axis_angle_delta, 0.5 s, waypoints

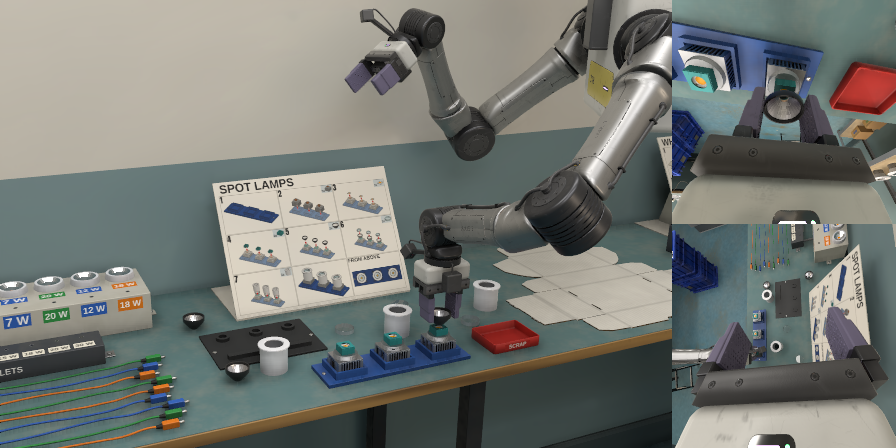R 555 8 493, 63 50 -60, 56 -82 -10, 94. L 394 224 91, 0 0 -100, -88 -47 0, 44. Base. Camera 478 1697 746, 8 -95 -31, -100 -8 1

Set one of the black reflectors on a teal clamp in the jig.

right position: 0.0 0.0 0.0
left position: 0.0 0.0 -0.9; gripper: 3.9
base: 0.0 0.0 0.0
